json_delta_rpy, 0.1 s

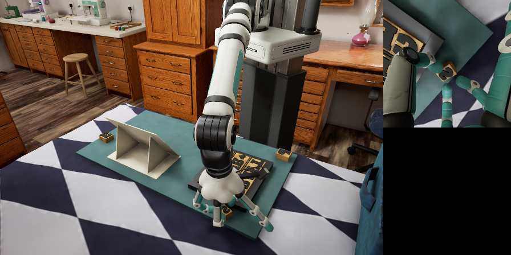R 552 496 32, -14 -2 -99, 98 11 -14, 32, tips 0 -24 133, 112 -36 129, 14 19 133, -14 20 133, -113 -36 129. Base. Camera 847 866 567, -42 -74 -52, -86 51 -4

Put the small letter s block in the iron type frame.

{"arm": {"position": {"x": -0.1, "y": -0.4, "z": -0.8}, "grip": 0.16, "thumb": {"thumb_x": 0.0, "thumb_y": 3.0, "thumb_z": 0.0}, "middle": {"middle_x": -2.0, "middle_y": -2.0, "middle_z": 0.0}, "ring": {"ring_x": 2.0, "ring_y": -2.0, "ring_z": 0.0}}}
